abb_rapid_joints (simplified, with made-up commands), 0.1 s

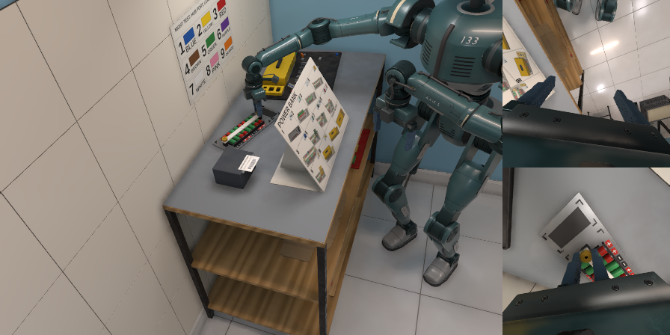R joints 67 58 -72 53 82 -82 6, 512 -530 50, 0 0 -100, 21 98 0, 21. L joints 87 26 -75 106 91 -104 79, 411 67 223, 0 0 -100, 0 100 0, 110. Torso joints 413. Base. Camera 1204 698 1044, -33 -66 -68, -83 55 -13
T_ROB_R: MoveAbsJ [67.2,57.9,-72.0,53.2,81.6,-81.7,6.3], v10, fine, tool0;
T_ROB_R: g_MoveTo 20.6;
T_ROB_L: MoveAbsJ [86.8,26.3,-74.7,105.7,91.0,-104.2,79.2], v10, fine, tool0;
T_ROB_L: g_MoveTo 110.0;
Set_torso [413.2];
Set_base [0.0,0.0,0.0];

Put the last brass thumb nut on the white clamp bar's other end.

T_ROB_R: MoveAbsJ [67.4,57.4,-72.4,52.4,81.9,-81.8,35.8], v40, fine, tool0;
T_ROB_R: g_MoveTo 14.9;
T_ROB_L: MoveAbsJ [86.7,26.3,-74.7,105.6,90.9,-104.1,79.1], v10, fine, tool0;
